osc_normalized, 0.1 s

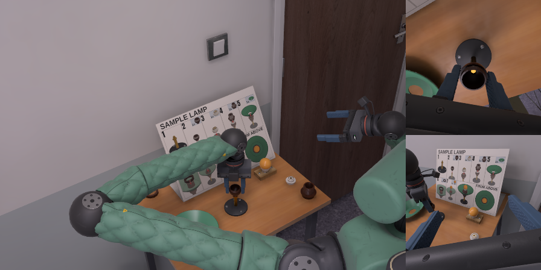R 567 15 274, 54 79 -29, 84 -54 9, 110. L 514 334 91, -1 0 -100, -22 -98 0, 42. Camera -622 494 1220, 79 -5 -61, -11 -99 -7

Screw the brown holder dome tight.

[0.000, 0.000, 0.000, 0.000, 0.000, 0.000, -1.00, 0.000, 0.000, 0.000, -0.005, -0.005, -0.294, 0.42]
